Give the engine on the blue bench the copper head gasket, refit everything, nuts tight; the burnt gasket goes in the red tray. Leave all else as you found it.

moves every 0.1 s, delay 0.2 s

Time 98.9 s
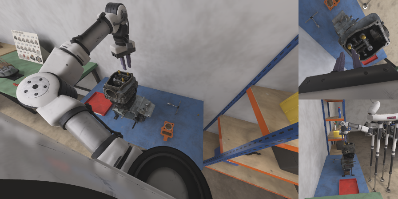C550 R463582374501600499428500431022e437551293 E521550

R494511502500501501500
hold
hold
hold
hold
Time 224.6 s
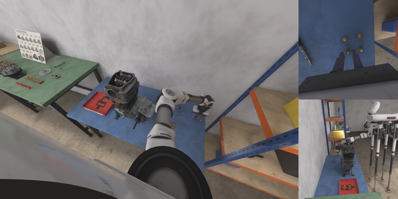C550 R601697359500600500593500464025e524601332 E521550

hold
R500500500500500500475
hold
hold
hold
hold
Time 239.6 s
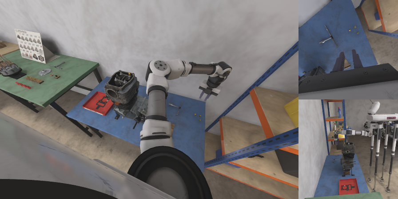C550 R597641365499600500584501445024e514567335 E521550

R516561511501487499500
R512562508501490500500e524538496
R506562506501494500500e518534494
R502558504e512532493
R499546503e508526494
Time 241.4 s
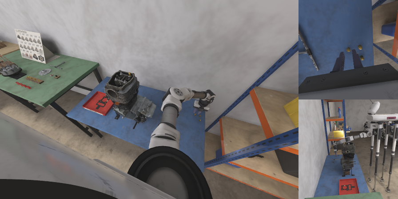C550 R605694369500600499594500465024e533600330 E521550

hold
hold
R500500500500500500476
hold
R500500500
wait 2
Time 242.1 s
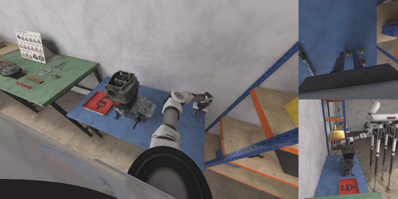C550 R605698369500600500594500465024e534602329 E521550

hold
hold
hold
R500487500500499500500e497489504
R500473500500498500500e492480507
R500457500501493500500e488472509
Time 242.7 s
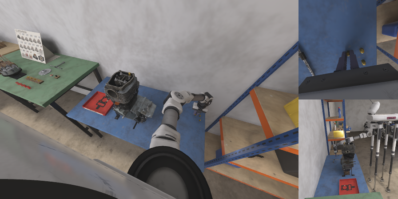C550 R605698369500600499594500465011e533600330 E521550

R499448499500487500500e486468509
R498441499500483500500e485463508
R496440498500481500500e483463506
R492439495500479500500
R487440493499476500500e477462503
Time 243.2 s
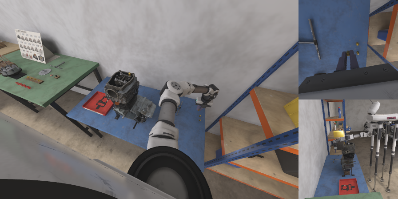C550 R604672369500600501599500485011e525582334 E521550

R480443490499473500500e472460501
R476444488499471500500
R475444487499471500500
R474445486499471500500e471462493
R474446486499470500500e472460490
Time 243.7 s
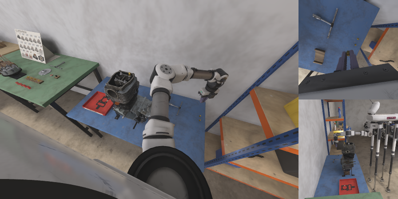C550 R595640364501600501594499533011e510562335 E521550

R474445485499470500500e471470490
R474445486500470500500e469488493
R473446487500470500500e470490492
R470448488499470500500e471489491
R467449489499470500500e470485488
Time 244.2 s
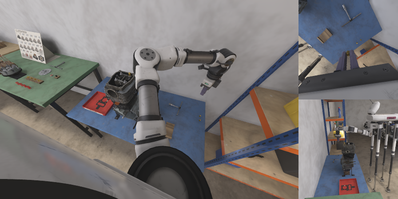C550 R581610356501600501563499578011e494548330 E521550

R461453493499471500500e467482484
R454459497499472500500e464478478
R448468501499475500500
R444475505500478500500
R441484509500481500500
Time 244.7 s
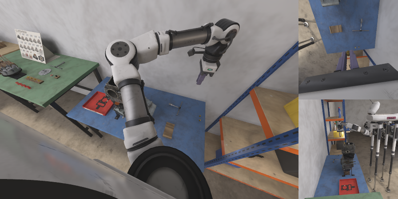C550 R560586352500600501515499599011e475539320 E521550

R439491512499484500500e461497474
R440496514499486500500
R440499515500488500500
R440501515500488501500
R439501516500488501500e474504477
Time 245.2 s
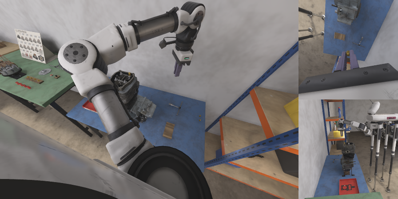C550 R529579357501600500483500599011e454539306 E521550

R440501516500489500500e477503477
R440501515500489500500e479505479
R440501515500488501500e482506482
R439501516500488501500e485505484
R440500516500489500500e488505486
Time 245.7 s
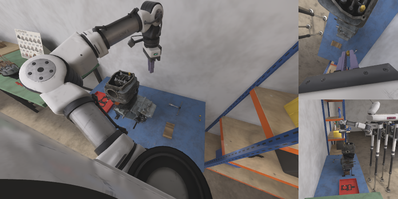C550 R496580365501600500462500593011e442542295 E521550

R441500515500489500500e491505489
R445502514500489501500e493505493
R451504512500491501500e495505496
R468510508500494500500e495507497
R486515504e496507498
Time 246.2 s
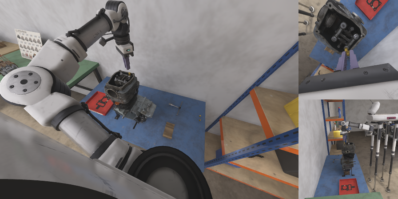C550 R465581372500600500444500583011e437545290 E521550

R497511502501499501500
hold
hold
hold
R500500500
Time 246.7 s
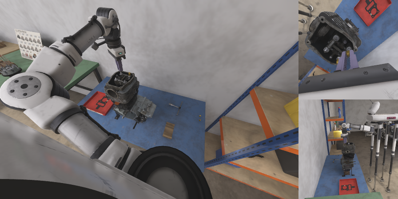C550 R458585374500600501441499581011e436546289 E521550

hold
hold
R500503501499500500500
R501506503499501500500
R501507503
R500506501
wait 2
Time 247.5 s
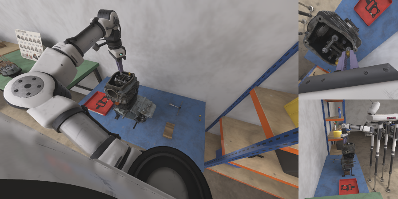C550 R458587375500600500441500581011e436548290 E521550

R499503500
hold
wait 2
R500503501
R500501501
hold
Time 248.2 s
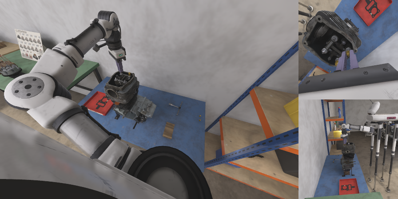C550 R458588375500600500441500581011e436548290 E521550

R499500500
R498500499
R499500499
R500500498
hold
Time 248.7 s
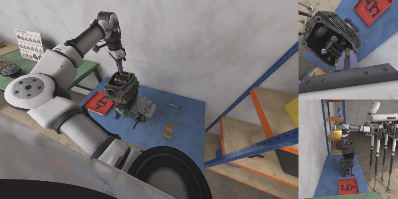C550 R458588374500600500441500581011e436548290 E521550

R501500499
hold
R502499500
R501499501
hold
R500500500
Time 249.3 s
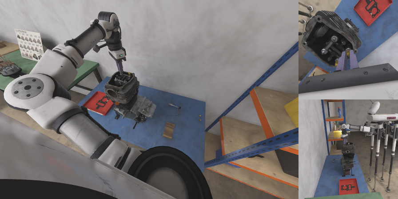C550 R458588374500600500441500581011e436548290 E521550

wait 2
R500502500
R500504500500504500500
R500503500500523500500
R500501500500543499500e497508500
R500501500499554499500
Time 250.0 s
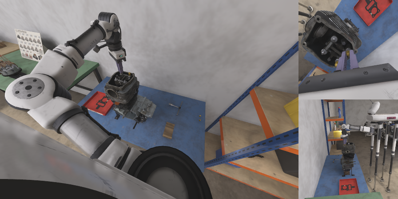C550 R458589374500600500447500585011e435550290 E521550

R500501500499556500500e499509504
R500501500500556500500
R500501500500556500500e499505501
R500501500499556500500e501495498
R499501500499556500500e501496499
